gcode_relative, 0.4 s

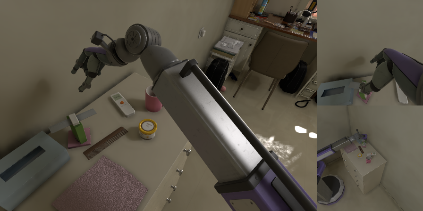R 530 -639 264, 63 20 -75, 32 -95 1, 43, tips 15 5 122, 15 90 122, 6 36 87, -9 32 79, -18 32 70. Camera 426 -178 602, -21 -68 -70, -97 21 9

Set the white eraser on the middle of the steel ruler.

M2
